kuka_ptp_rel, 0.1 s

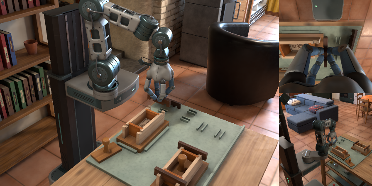R joints 45 -64 -15 131 0 64 -25, 405 -34 134, 0 0 -100, 71 71 0, 15, tips 0 -17 155, 17 0 156, 0 17 156, -17 0 155. Torso joints 555. Base. Camera 951 -983 803, -48 71 -51, 82 57 2

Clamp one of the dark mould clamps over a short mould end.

PTP_REL {A1 1.00, A2 0.97, A3 0.63, A4 -0.30, A5 0.07, A6 -0.30, A7 -2.04}
GRIP(0.4)
